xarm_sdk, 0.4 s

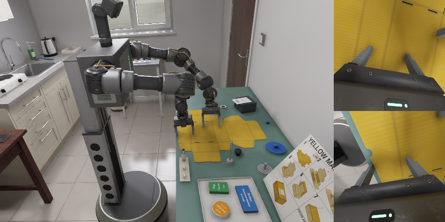R 437 -18 23, 9 0 -100, 100 1 9, 90. L 611 69 18, 1 -51 -86, -100 -1 0, 90. Base. Camera 430 -1123 829, -8 86 -50, 100 5 -7
right.set_servo_cartesian([437.3, -18.1, 22.8, 174.7, -0.1, 90.3])
right.set_gripper_position(695)
left.set_servo_cartesian([610.9, 69.4, 18.0, -179.8, -30.5, -89.3])
left.set_gripper_position(692)
base.move(0.0, 0.0, 0.0)

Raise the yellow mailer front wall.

right.set_servo_cartesian([440.6, -17.5, 11.4, 176.5, -0.1, 90.3])
left.set_servo_cartesian([604.9, 68.7, 2.9, -180.2, -29.9, -89.3])
left.set_gripper_position(695)
base.move(-0.1, 0.0, 0.0)
